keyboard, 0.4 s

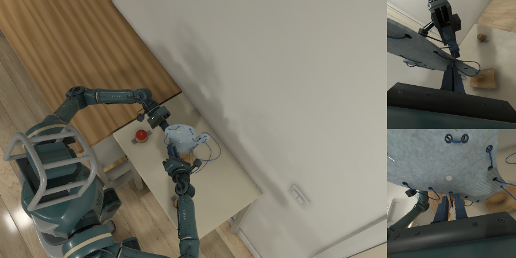R -39 1575 647, -26 30 92, 71 70 -3, 15. L -38 1575 701, 59 30 -75, -42 91 2, 1. Base. Camera 1754, 3 91 42, 100 -3 0

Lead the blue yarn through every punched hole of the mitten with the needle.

R> d1 f1 w1 x15 L> x1
